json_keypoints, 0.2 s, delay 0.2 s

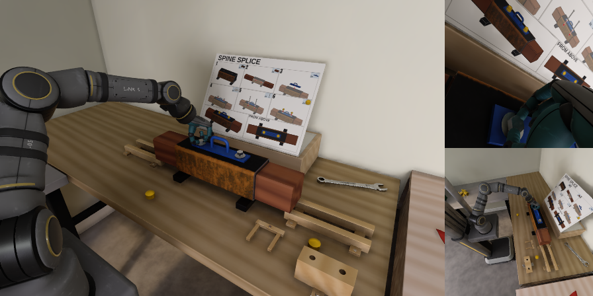R 594 69 950, -2 1 -100, 89 -46 -3, 5, tips 14 26 90, 15 50 91, 6 36 55. Base. Camera 18 -418 1348, 72 50 -48, 57 -82 -2
{"arm": {"points": [596.4, 67.2, 1070.4, 582.5, 74.4, 950.7, 604.8, 63.0, 950.1], "thumb": [13.9, 25.7, 90.0], "index": [15.1, 50.3, 90.9], "middle": [5.6, 36.4, 55.3]}, "base": [0.0, 0.0, 0.000]}

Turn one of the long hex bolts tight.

{"arm": {"points": [592.5, 70.1, 1070.6, 588.8, 78.8, 950.5, 595.8, 60.1, 950.6], "thumb": [15.2, 33.4, 87.0], "index": [16.1, 43.5, 87.9], "middle": [5.6, 37.5, 53.2]}}
